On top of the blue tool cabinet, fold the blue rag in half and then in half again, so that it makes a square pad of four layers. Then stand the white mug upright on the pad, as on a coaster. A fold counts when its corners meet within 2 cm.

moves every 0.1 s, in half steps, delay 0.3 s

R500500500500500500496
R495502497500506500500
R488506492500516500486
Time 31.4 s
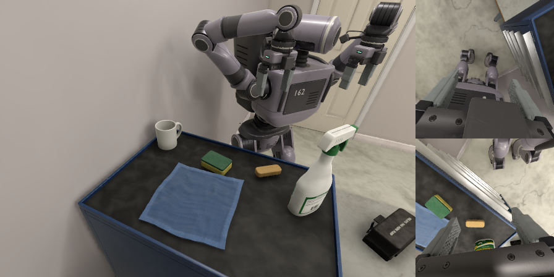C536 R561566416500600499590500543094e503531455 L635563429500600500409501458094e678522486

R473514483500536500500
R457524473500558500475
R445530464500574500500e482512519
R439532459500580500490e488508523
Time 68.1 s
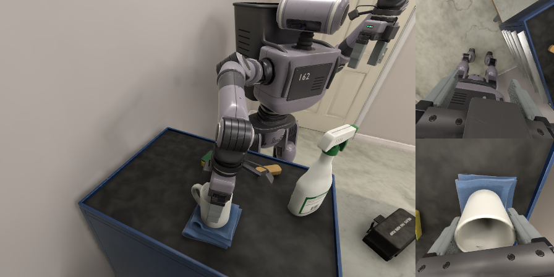C536 R511609334486599502485500401081e525545404 L635546429500600500409501458094e678504486

hold
R500508500503500500513
hold
R498506501500500500500
R498504501
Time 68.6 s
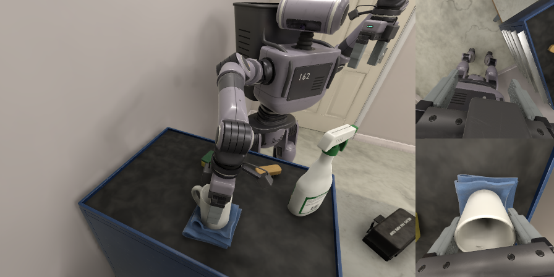C536 R511610334486599501485499401081e525546404 L635546429500600500409501458094e678504486

R500496500
R503486500
R504474499
R506452501
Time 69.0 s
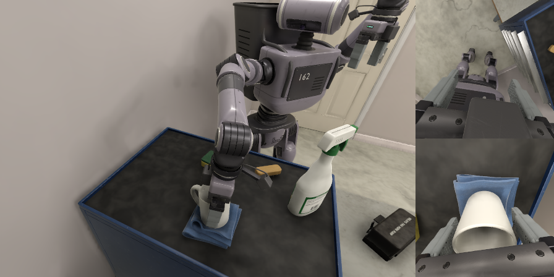C536 R511611334486599502485500401094e525546404 L635546429500600501409501458094e678504486

R508434504
R512426511
R515426521
R518438545
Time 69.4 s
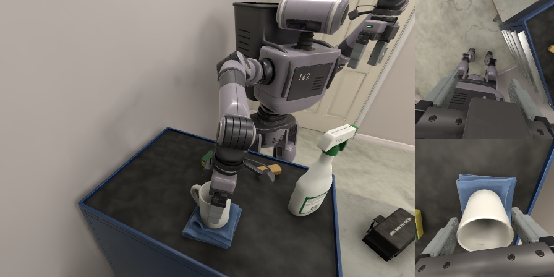C536 R512605334486599502485500401094e526544405 L635546429500600500409501458094e678504486

R520454563
R517472559
R510486538
R505496516
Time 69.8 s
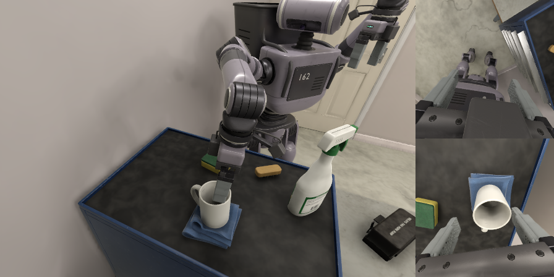C536 R515591339486599502485500401094e523534410 L635546429500600501409501458094e678504485

hold
hold
hold
hold
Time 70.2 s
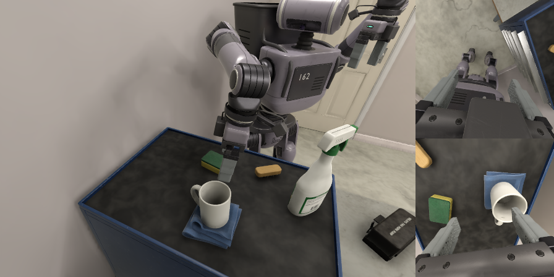C536 R518587347487599501485499401094e517528418 L635546429500600501409501458094e678504485

hold
hold
hold
hold
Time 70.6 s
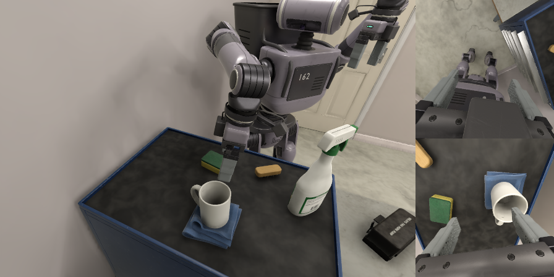C536 R518587348487599502485500401094e517528418 L635546429500600500409501458094e678504486

hold
hold
hold
hold
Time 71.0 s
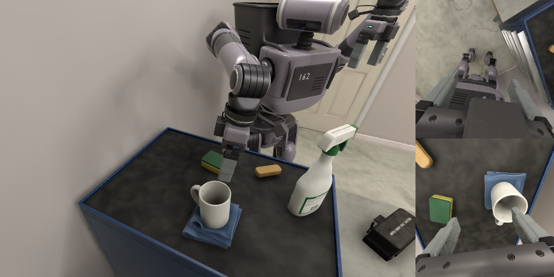C536 R518587348487599502485500401094e517528418 L635546429500600500409501458094e678504486

hold
hold
hold
hold
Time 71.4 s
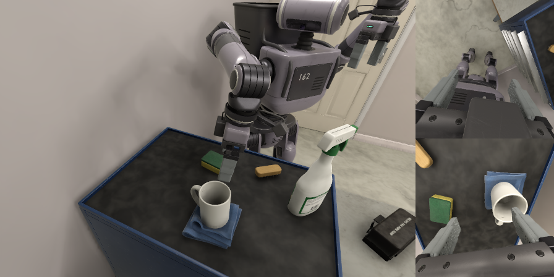C536 R518587348487599502485500401094e517528418 L635546429500600500409501458094e678504486

done
